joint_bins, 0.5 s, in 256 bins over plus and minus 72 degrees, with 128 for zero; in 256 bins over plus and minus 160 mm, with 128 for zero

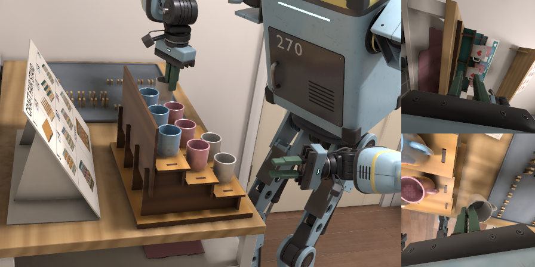R joints 105 49 -90 125 85 -91 72, 391 -203 164, 1 -4 -100, 6 -100 4, 5. L joints 60 50 -122 125 -80 -80 24, 309 138 58, 90 -43 1, -1 0 100, 24. Torso joints 460. Base. Camera 1254 825 724, -62 -64 -46, -75 65 12

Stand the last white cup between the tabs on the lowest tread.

130 92 130 112 132 124 164 0 128 128 128 127 128 128 129 56 129 128 128 128
